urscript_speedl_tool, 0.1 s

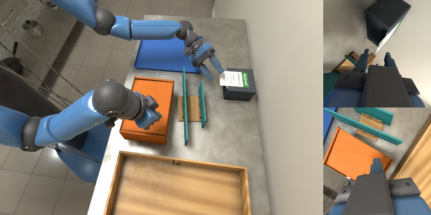R -37 509 234, 36 91 22, 52 0 -85, 0. L 200 571 453, 57 41 -71, 52 -85 -6, 48. Base. Camera 1511, -3 88 47, 100 4 0

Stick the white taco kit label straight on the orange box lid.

speedl(in_tool([0.000, 0.000, 0.000, 0.00, 0.00, 0.00]), a=5) # right
rq_move(254) # right
speedl(in_tool([0.040, 0.038, 0.049, 0.00, 0.00, 0.00]), a=5) # left
rq_move(169) # left
set_base([0.000, 0.000, 0.00])
